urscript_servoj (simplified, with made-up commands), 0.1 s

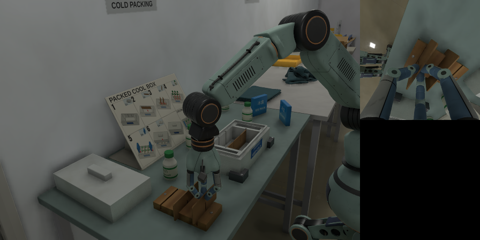R joints -57 32 85 -11 58 63, 298 465 78, 0 0 -100, 100 -1 0, 1, tips 0 -10 146, 6 4 146, -6 5 146. Torso joints 147. Base. Camera -36 1012 566, 55 -75 -38, -82 -57 -6
servoj([-0.9907, 0.5510, 1.4759, -0.1996, 1.0120, 1.0962])
rq_move(254)
set_thumb([0.000, -0.010, 0.146])
set_index([0.006, 0.004, 0.146])
set_middle([-0.006, 0.005, 0.146])
set_torso([0.147])
set_base([0.000, 0.000, 0.0000])

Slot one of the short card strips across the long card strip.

servoj([-0.9904, 0.4998, 1.4671, -0.1930, 1.0704, 1.1691])
rq_move(255)
set_thumb([0.000, 0.001, 0.141])
set_index([-0.004, -0.003, 0.138])
set_middle([0.005, -0.003, 0.138])
